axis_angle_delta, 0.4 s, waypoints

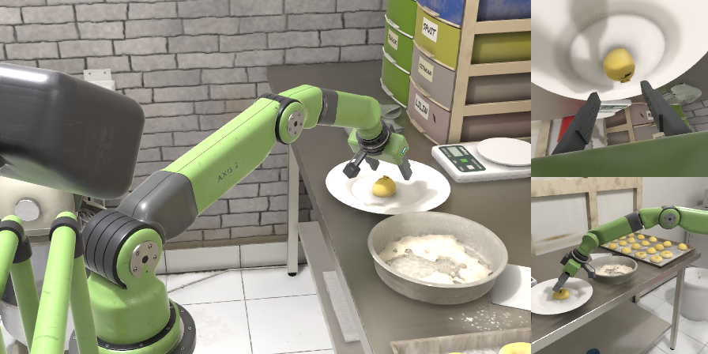R 515 524 891, 44 46 -77, -72 69 0, 67. Camera 106 -709 1538, 10 88 -46, 99 -11 -1

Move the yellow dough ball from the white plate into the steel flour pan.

position: -1.6 -0.4 -2.9; rotation: -0.70 0.71 0.01 2.8; gripper: 6.8
